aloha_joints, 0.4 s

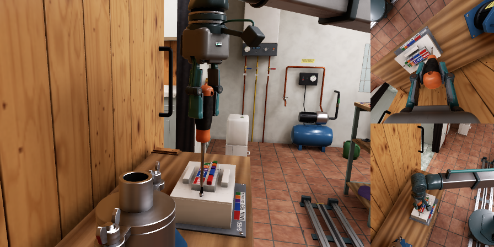R joints -32 95 153 153 0 -95 63, 700 400 226, 0 0 -100, 52 86 0, 32. Torso joints 691. Camera 629 918 309, 19 -96 -21, -98 -20 2
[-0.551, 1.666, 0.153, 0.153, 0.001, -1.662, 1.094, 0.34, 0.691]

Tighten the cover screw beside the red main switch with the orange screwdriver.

[-0.553, 1.659, 0.154, 0.154, -0.005, -1.661, 2.174, 0.01, 0.690]
